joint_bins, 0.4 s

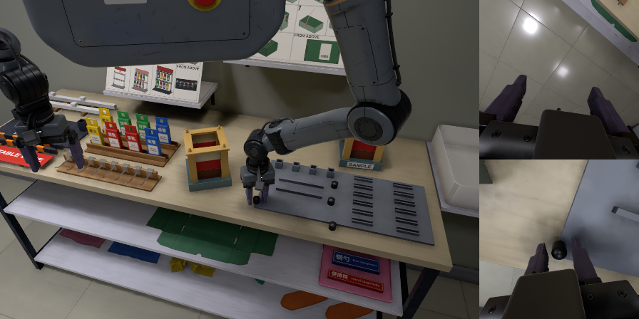R joints -13 26 -38 87 -23 -58 59, 214 -184 807, 0 0 -100, 8 -100 0, 37. L joints 47 82 -104 139 -49 -43 130, 150 320 1050, 0 0 -100, 0 -100 0, 94. Torso joints 687. Base. Camera -544 -45 1555, 79 -9 -61, -12 -99 -1

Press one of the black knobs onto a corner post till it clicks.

128 128 128 128 128 128 128 0 128 128 128 128 128 128 128 255 128 128 128 128
